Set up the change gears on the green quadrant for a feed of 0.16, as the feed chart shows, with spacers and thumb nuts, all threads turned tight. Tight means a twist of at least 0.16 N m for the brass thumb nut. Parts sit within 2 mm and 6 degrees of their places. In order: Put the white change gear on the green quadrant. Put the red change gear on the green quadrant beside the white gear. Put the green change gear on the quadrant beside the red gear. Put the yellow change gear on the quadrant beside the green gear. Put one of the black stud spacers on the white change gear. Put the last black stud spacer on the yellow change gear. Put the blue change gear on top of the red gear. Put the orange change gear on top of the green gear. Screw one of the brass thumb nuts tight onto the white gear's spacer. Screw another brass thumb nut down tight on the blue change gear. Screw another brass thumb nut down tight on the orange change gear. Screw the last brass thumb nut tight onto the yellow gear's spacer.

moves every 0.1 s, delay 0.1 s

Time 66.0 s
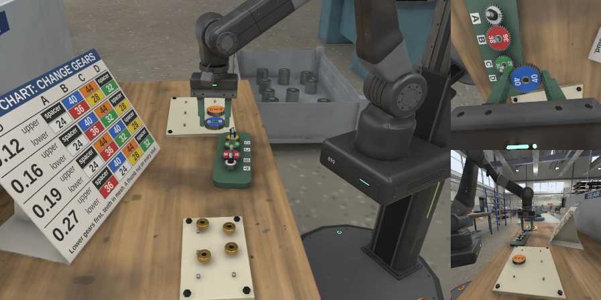C531 R498613465500600501400500506052e570497474

R523503468
R516504478
R508503489
hold
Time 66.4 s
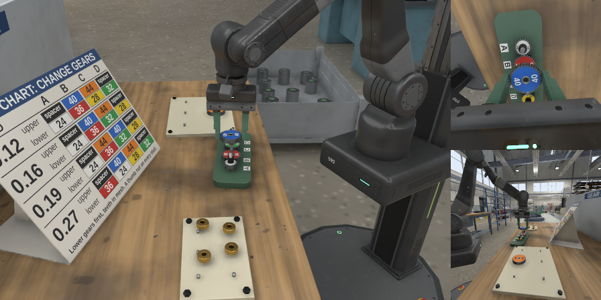C531 R505615454500600500400500505052e573497471

hold
R501499501
hold
R501501501
R501503501
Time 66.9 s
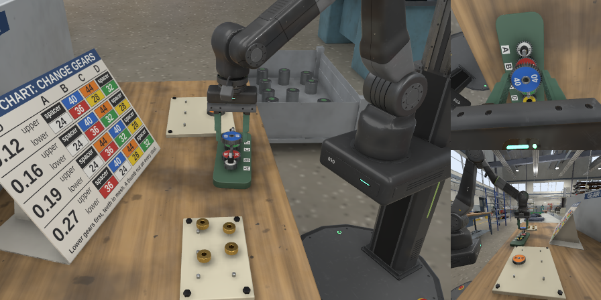C531 R505615454500600500400500506052e573497471

R501506501
R501508501
R501511501
R501512500
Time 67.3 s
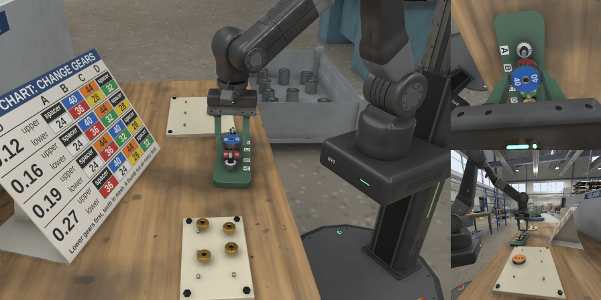C531 R505619455500600500400500506052e571498469

R501512500
R501510500
R501507501
R501504501500500500510
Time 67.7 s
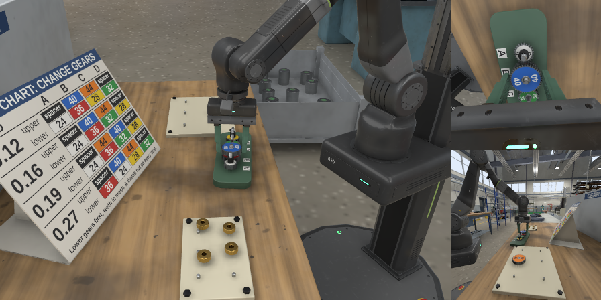C531 R505624455500600500400500506052e568499468

R501501500500500500508
R501500500
hold
hold
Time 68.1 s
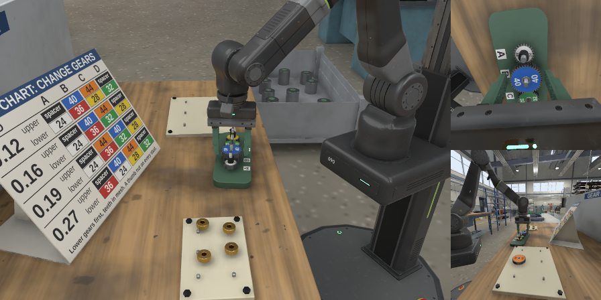C531 R505625455500600500400500506060e567500468

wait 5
R500500501
hold
R501499501
hold
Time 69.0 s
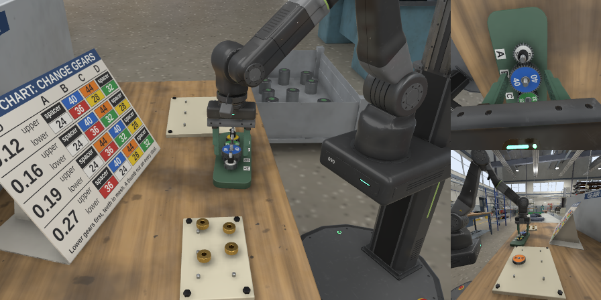C531 R505625455500600500400500506060e567500468

hold
R501489500
R500477503500500500506
R498471516
